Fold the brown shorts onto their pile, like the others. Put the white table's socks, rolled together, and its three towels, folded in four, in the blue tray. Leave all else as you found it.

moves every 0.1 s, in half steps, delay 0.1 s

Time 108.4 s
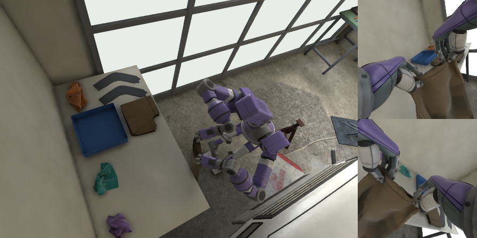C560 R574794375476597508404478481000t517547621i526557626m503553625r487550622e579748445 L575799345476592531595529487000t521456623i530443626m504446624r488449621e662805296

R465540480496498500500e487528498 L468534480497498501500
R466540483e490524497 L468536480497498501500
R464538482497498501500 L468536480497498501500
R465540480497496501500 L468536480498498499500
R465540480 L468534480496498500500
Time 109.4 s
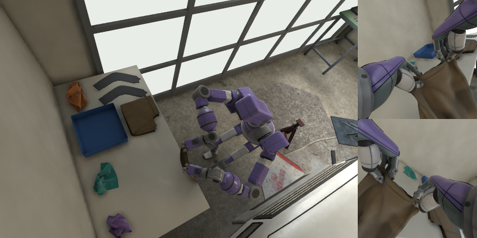C560 R556814365476597503405477478000t517547621i526557626m503553625r487550622e574762442 L558818335476594525595528488000t521456623i531443626m504446624r488449621e658812301

R493510496 L491508496
R498504499
hold
hold
hold
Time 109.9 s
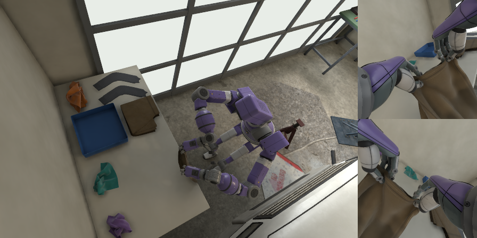C560 R553817363475597502405476478000t517547621i526557626m503553625r487550622e574764441 L556820333476594524595528489000t521456623i531443626m504446624r488449621e657813302

B502500500
B511500500
B526501500
B541501500
B552502500
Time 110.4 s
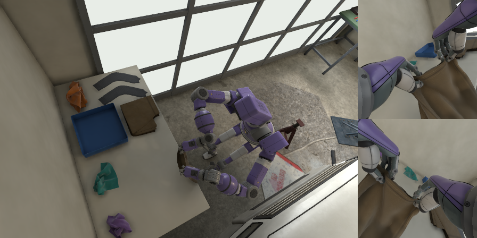C560 R550816362475597502406476478000t517547621i526557626m503553625r487550622e570764439 L553820332475594524595528489000t521456623i531443626m504446624r488449621e653813300

B560502500
B562502500
B558502501
B550502501
B538501500
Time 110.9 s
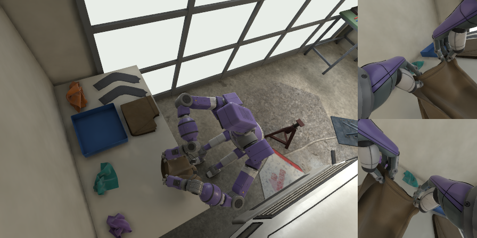C560 R523817347475597502405477478000t517547621i526557626m503553625r487550622e543764425 L525821317476594524595528489000t521456623i531443626m504446624r488449621e627813286

B525500500
hold
hold
hold
hold
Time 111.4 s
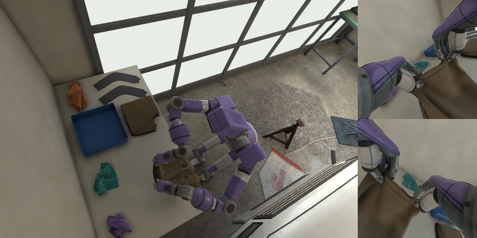C560 R513817342475597502405476478000t517547621i526557626m503553625r487550622e533764420 L516820312476594524595528489000t521456623i531443626m504446624r488449621e617812280

hold
hold
hold
hold
L500500500
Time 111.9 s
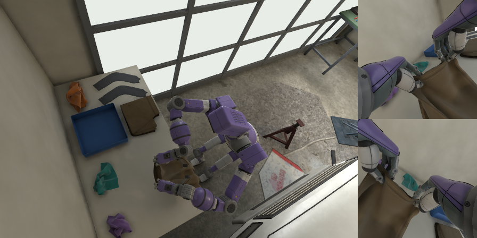C560 R513817342475597502405476478000t517547621i526557626m503553625r487550622e533764420 L516820312476594524595528489000t521456623i531443626m504446624r488449621e617812280

hold
hold
hold
hold
hold
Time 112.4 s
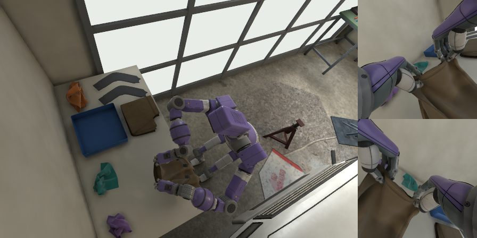C560 R513817342475597502405476478000t517547621i526557626m503553625r487550622e533764420 L516820312476594524595528489000t521456623i531443626m504446624r488449621e617813280

hold
hold
hold
hold
hold
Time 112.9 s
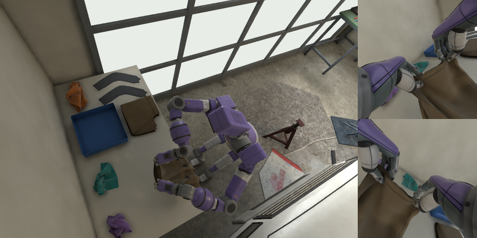C560 R513817342475597502405476478000t517547621i526557626m503553625r487550622e533764420 L516820312476594524595528489000t521456623i531443626m504446624r488449621e617813280

hold
hold
hold
hold
hold
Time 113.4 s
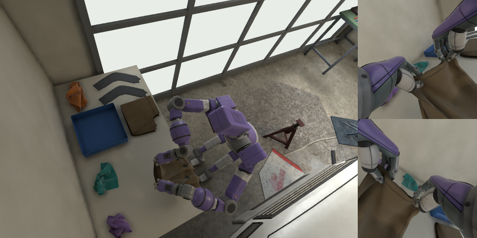C560 R513817342475597502405476478000t517547621i526557626m503553625r487550622e533764420 L516820312476594524595528489000t521456623i531443626m504446624r488449621e617813280

hold
hold
R493508496498498499500 L495506497498498499500
R486518493499496497500 L488516492497498496500
R476528490498496495500 L481524488497496496500
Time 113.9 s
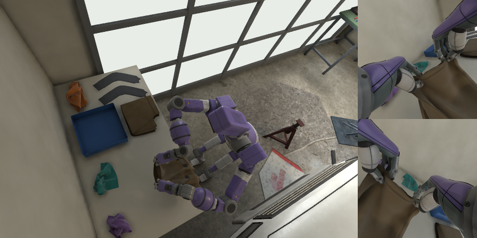C560 R512818341476597501406477477000t517547621i526557626m503553625r487550622e533765420 L515821311476594523596527489000t521456623i531443626m504446624r488449621e616813281

R472534489498496495500 L476528486497494496500
R470536489497494496500 L476530486496494494500
R470536488497494496500 L477530488496494494500
R470534489496494494500 L477532488496494496500
R470534488496494494500 L477532488496494496500
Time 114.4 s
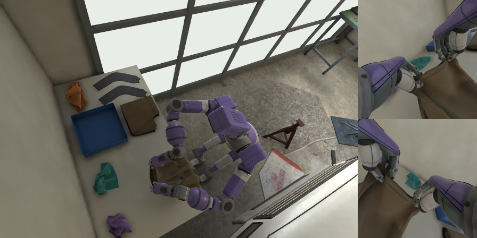C560 R506826338480598499406480473000t517547621i526557626m503553625r487550622e532770420 L510828308479596520597523493000t521456623i531443626m504446624r488449621e613813283

R470534489497494496500e497520501 L478530487496492496500
R470536488497492496500e498518499 L478530487496492496500m500507496
R470536489496492494500e498518499 L478532487496494496500
R468534489496494494500 L477530488496494496500
R470536489498494495500 L478532489494494495500
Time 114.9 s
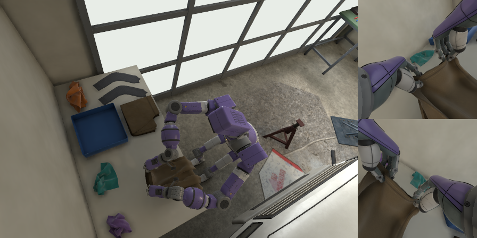C560 R498835335485599496407484468000t517547621i526557626m503553625r487550622e531776420 L504837305482597516598518498000t521456623i531443626m504446624r488449621e608814287

R470536488498494495500 L477530488494494495500
R469536487498494495500 L477530488496492494500
R468534489499492493500 L477530488497492492500
R468534489499492493500 L478532489498492490500
R468534489499492493500 L478530491497492492500
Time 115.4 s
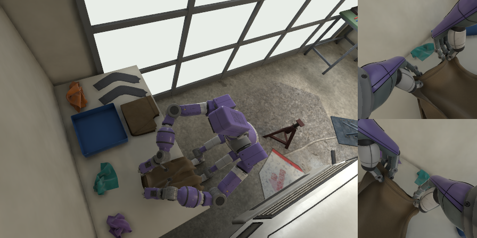C560 R490845332491599494408490462000t517547621i526557626m503553625r487550622e531782417 L499845302488599511599512504000t521456623i531443626m504446624r488449621e602814292

R468534489500492491500 L477530493495490491500
R467534490500492491500 L475530492495490491500
R468534489499492493500 L475530492496492489500
R470534489499492493500e511522470 L477528493497492492500
R475526492499492493500 L482524496498494495500
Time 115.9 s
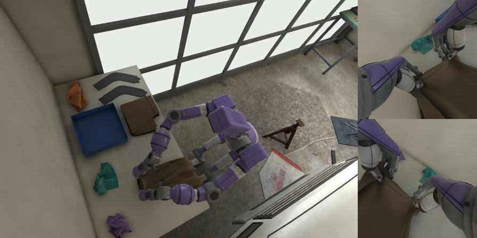C560 R482855329500600494411497455000t517547621i526557626m503553625r487550622e533790409 L492854299497600508599502512000t520456623i531443626m504446624r488449621e592810301

R483518494 L488516496497496496500
R492508498
hold
hold
hold
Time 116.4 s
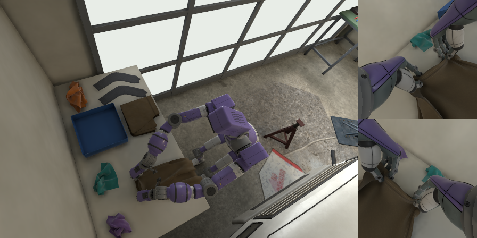C560 R479858328503600493412500453000t517547621i526557626m503553625r487550622e535792407 L490857299499600507599500514000t520456623i531443626m504446624r488449621e589809304

hold
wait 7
R498502499t502524487i494480491m502492496 L498502499t500472485m501507497
R498504499499500502500t500512495i494487495m502497498r500503500 L499504497501498503500t498484493i490513495m501503499r500497500
R499506497498500504500t500495502i498497499m501503500r500508500 L497506496500498504500t495502499i490502498m500497500r500493500
R496504498498500504500t499489503i502499499m501504500 L498506495499500506500t495508501i492500499m500497501
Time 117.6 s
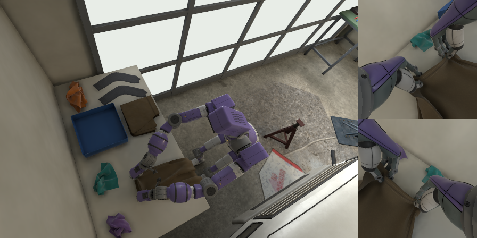C560 R478858327502600493412498453000t516546622i520559626m504555625r487552622e535792407 L490857299497600507599502515000t519456623i526442626m504445624r488447621e590809304

R495504497498498504500t499484503i500503499m500508500r500508500 L497506496498500508500t495514501i497497499m500492501r500492500
R495502497497500505500t499489502i500501499m500504500r500503500 L496504496498500508500t497509501i498498500m500496501r500496500
R495500497496500507500t500491500i500506500m500506500r500506500 L494502495498500508500t498511500i499494500m500493500r500493500
R493500496496500507500t500498500i500503500m500502500r500503500 L494500495500500509500t500503500i500497500m500498500r500497500
R489500495496500507500t500495499i500507500m500506500r500508500 L492502494499500511500t501504500i501494500m500495500r500494500
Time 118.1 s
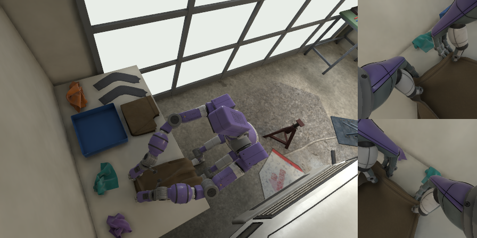C560 R477859327498600491412494452016t515531625i521561625m504562625r487561622e534793407 L489858298491599505599508515018t514471624i520438625m504437626r488438621e591811303

R487500494496500507500t500498500i500503500m500502500r500503500 L490500493499500511500t501501500i501497500m500497500r500497500
R487500496496500507500t500494500i500507500m500506500r500507500 L488500492499500511500t501505500i500494500m500494500r500493500
R487500496496500507500t500498500i500503500m500503500r500503500 L488500492497500510500t500501500i500498500m500498500r500498500
R487500496496500507500t500494500i500506500m500507500r500507500 L487500494497500510500t500506500i500494500m500494500r500494500
R487494496496500507500t500498500i500502500m500502500r500502500 L488494492498500513500t500502500i500498500m500498500r500498500
